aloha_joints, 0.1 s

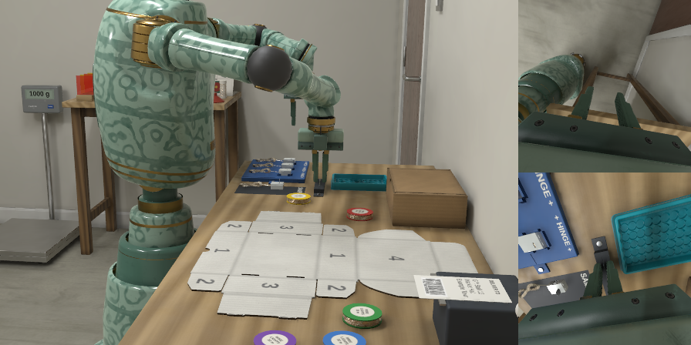R joints 91 31 -104 104 -127 89 -41, 452 -117 846, 0 0 -100, 100 1 0, 10. L joints 91 71 -94 129 113 -100 -1, 375 294 917, -1 -1 -100, 100 -1 -1, 40. Torso joints 302. Base. Camera 517 -1730 1252, -13 96 -24, 99 13 0
[1.597, 1.234, -1.637, 2.251, 1.968, -1.738, -0.023, 0.36, 1.591, 0.535, -1.816, 1.810, -2.217, 1.548, -0.722, 0.09, 0.302, 0.000, 0.000, 0.000]

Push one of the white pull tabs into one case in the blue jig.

[1.597, 1.233, -1.637, 2.249, 1.968, -1.738, -0.025, 0.36, 1.586, 0.533, -1.817, 1.804, -2.220, 1.542, -0.722, 0.09, 0.302, 0.000, 0.000, 0.000]
